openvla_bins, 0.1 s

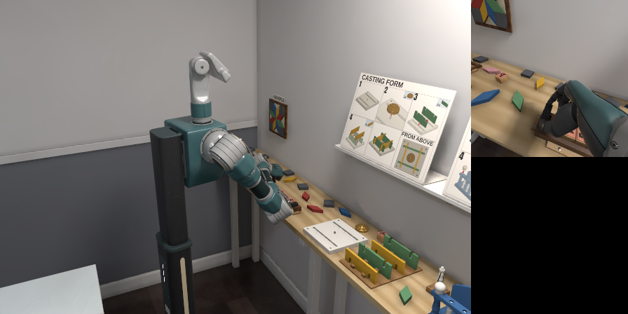R 179 108 1962, -6 64 77, 90 -31 32, 22, tips 15 20 124, 15 70 125, 6 45 62, -10 43 56, -22 41 51. Base. Camera 882, -2 -93 -36

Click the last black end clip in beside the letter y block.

128 131 128 128 129 128 19 128 128 128 128 128 128 128 128 128 128 128 128 128 128 128 128 128 128
